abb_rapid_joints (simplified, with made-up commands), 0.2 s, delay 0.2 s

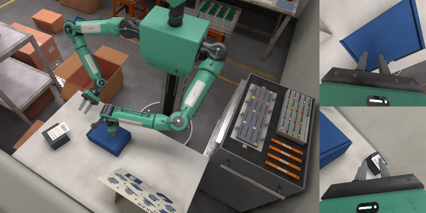R joints 28 76 -88 118 -59 -59 74, 482 -404 144, 98 0 -21, 17 -57 80, 32. L joints 65 -4 -89 75 62 -86 34, 530 -160 131, 4 0 -100, -72 -70 -3, 30. Torso joints 760. Base. Camera 955 277 1249, -53 -19 -82, -41 91 5
T_ROB_R: MoveAbsJ [28.3,76.0,-87.6,117.8,-58.6,-59.3,74.0], v10, fine, tool0;
T_ROB_R: g_MoveTo 32.3;
T_ROB_L: MoveAbsJ [64.9,-4.2,-88.6,74.5,62.3,-85.8,33.5], v10, fine, tool0;
T_ROB_L: g_MoveTo 29.9;
Set_torso [759.9];
Set_base [0.0,0.0,0.0];

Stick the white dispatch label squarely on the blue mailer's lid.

T_ROB_R: MoveAbsJ [33.3,73.8,-90.7,109.4,-61.9,-55.2,63.7], v200, fine, tool0;
T_ROB_L: MoveAbsJ [64.2,-4.1,-85.5,71.6,60.8,-86.8,46.9], v80, fine, tool0;
Set_base [0.1,0.0,0.0];
